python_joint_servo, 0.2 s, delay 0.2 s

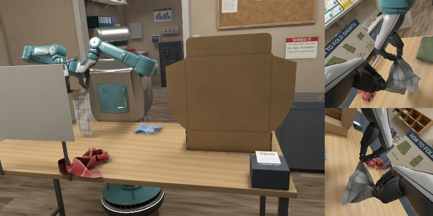R joints 134 47 -99 123 96 -66 48, 433 -114 273, -9 0 -100, 85 52 -8, 0, tips 17 42 123, 21 57 125, 4 57 124. L joints 107 17 -65 112 76 -99 68, 427 -8 293, -9 -1 -100, -91 41 8, 0, tips 14 -39 125, 20 -51 126, 5 -50 125. Torso joints 254. Base. Camera 1676 759 536, -93 -27 -27, -26 96 -7
right.servo_j([2.341, 0.821, -1.734, 2.149, 1.681, -1.156, 0.841])
right.gripper.move(0.000)
right.move_thumb(0.017, 0.042, 0.123)
right.move_index(0.021, 0.057, 0.125)
right.move_middle(0.004, 0.057, 0.124)
left.servo_j([1.865, 0.303, -1.128, 1.963, 1.333, -1.736, 1.185])
left.gripper.move(0.000)
left.move_thumb(0.014, -0.039, 0.125)
left.move_index(0.020, -0.051, 0.126)
left.move_middle(0.005, -0.050, 0.125)
torso.move(0.254)
base.move(0.000, 0.000, 0.000)

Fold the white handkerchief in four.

right.servo_j([2.342, 0.822, -1.734, 2.149, 1.681, -1.158, 0.840])
right.move_thumb(0.016, 0.047, 0.121)
right.move_index(0.020, 0.051, 0.123)
right.move_middle(0.004, 0.054, 0.124)
left.servo_j([1.865, 0.303, -1.128, 1.964, 1.333, -1.736, 1.185])
left.move_thumb(0.016, -0.054, 0.121)
left.move_index(0.020, -0.042, 0.123)
left.move_middle(0.005, -0.046, 0.123)
